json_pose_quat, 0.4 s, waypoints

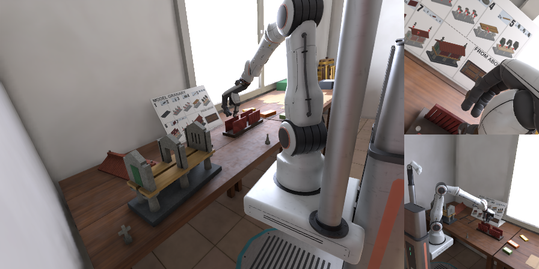R 521 -290 914, 4 0 -100, 99 -11 4, 21, tips 21 46 176, 34 88 178, 9 88 178, -14 57 94, -30 56 84. Base. Camera -101 631 1255, 64 -67 -38, -75 -65 -13
{"arm": {"position": [0.521, -0.290, 0.914], "rotation": [0.013, 0.744, 0.668, 0.014], "gripper": 0.021, "thumb": [0.021, 0.046, 0.176], "index": [0.034, 0.088, 0.178], "middle": [0.009, 0.088, 0.178], "ring": [-0.014, 0.057, 0.094], "little": [-0.030, 0.056, 0.084]}, "base": [0.000, 0.000, 0.000]}

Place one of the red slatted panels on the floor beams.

{"arm": {"position": [0.522, -0.288, 0.888], "rotation": [0.013, 0.745, 0.667, 0.013], "gripper": 0.004, "thumb": [0.021, 0.054, 0.176], "index": [0.034, 0.078, 0.178], "middle": [0.009, 0.078, 0.178], "little": [-0.029, 0.056, 0.084]}}
